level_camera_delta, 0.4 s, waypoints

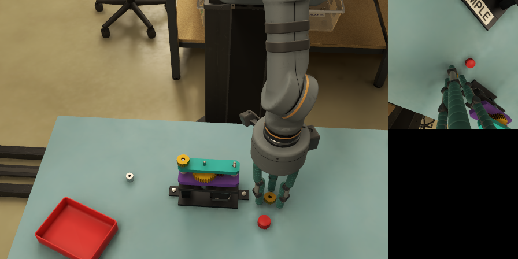R 138 836 536, 0 100 0, -21 0 -98, 33. Base. Camera 857, -2 76 65, 100 2 0

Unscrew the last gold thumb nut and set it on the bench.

R492409500500545500500
